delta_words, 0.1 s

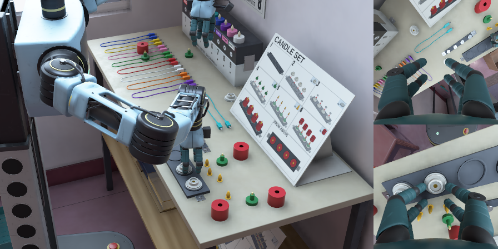R 12 985 1261, 0 100 0, -9 0 100, 34, tips 19 -25 131, 19 25 131, -19 25 131, -19 -25 131. L 50 745 1580, 0 100 0, -28 0 -96, 34, tips 19 25 131, 19 -25 131, -19 -25 131, -19 25 131. Base. Camera 1015, 0 56 83, 100 0 0

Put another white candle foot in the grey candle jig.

R right 2 up 5 away 1 ccw 2 close 2t500502500i500498500m500498500r500502500 L right 1 down 5 away 1 open 1t500500499i500500500m500500500r500500500 B500500500
